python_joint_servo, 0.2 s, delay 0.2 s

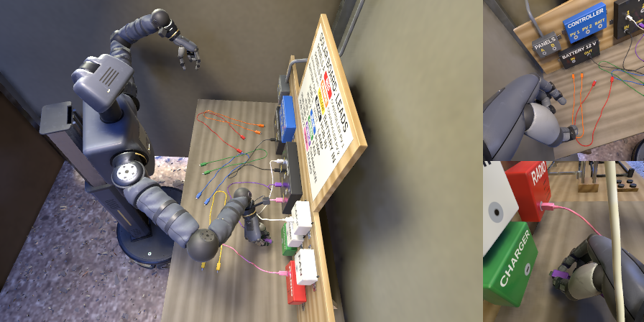R joints 91 61 -121 107 -138 97 10, 504 -479 40, 55 -32 -77, -50 -86 0, 0, tips 16 36 124, 16 59 126, 7 44 67, -10 40 59, -21 39 54. L joints 140 85 -99 123 -69 82 -146, 385 291 361, -6 -25 -97, -97 26 -1, 24, tips 16 -20 125, 15 -74 126, 6 -43 74, -10 -40 66, -22 -39 59. Torso joints 643. Base. Camera 246 -743 1116, 22 52 -83, 95 -32 5
right.servo_j([1.586, 1.073, -2.117, 1.864, -2.411, 1.687, 0.177])
right.gripper.move(0.000)
right.move_thumb(0.016, 0.036, 0.124)
right.move_index(0.016, 0.059, 0.126)
right.move_middle(0.007, 0.044, 0.067)
right.move_ring(-0.010, 0.040, 0.059)
right.move_little(-0.021, 0.039, 0.054)
left.servo_j([2.436, 1.487, -1.722, 2.140, -1.206, 1.429, -2.555])
left.gripper.move(0.024)
left.move_thumb(0.016, -0.020, 0.125)
left.move_index(0.015, -0.074, 0.126)
left.move_middle(0.006, -0.043, 0.074)
left.move_ring(-0.010, -0.040, 0.066)
left.move_little(-0.022, -0.039, 0.059)
torso.move(0.643)
base.move(0.000, 0.000, 0.000)

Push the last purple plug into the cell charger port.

right.servo_j([1.616, 1.100, -2.120, 1.835, -2.455, 1.594, 0.046])
right.move_thumb(0.018, 0.051, 0.119)
right.move_index(0.018, 0.044, 0.120)
right.move_middle(0.007, 0.044, 0.063)
right.move_ring(-0.010, 0.041, 0.057)
right.move_little(-0.021, 0.040, 0.052)
left.move_little(-0.021, -0.039, 0.060)
